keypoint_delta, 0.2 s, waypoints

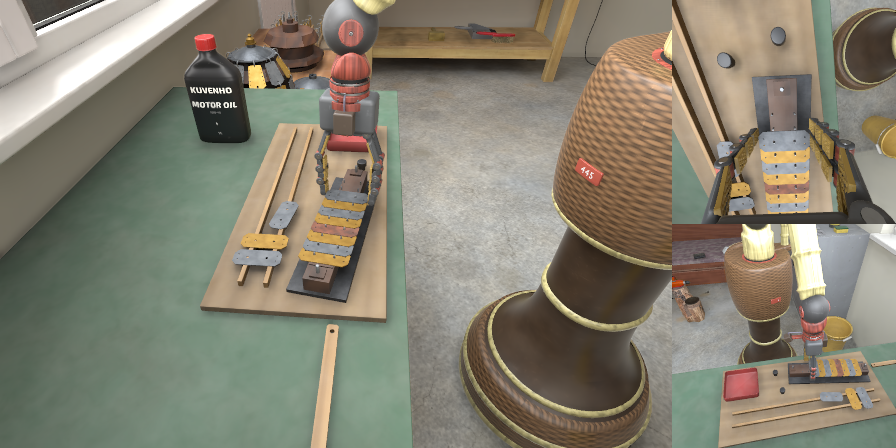R 14 445 624, -1 100 -6, 97 0 -25, 79. Camera 504, -1 65 76, 100 2 0

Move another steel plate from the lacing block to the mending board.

R499489500504500498495500501
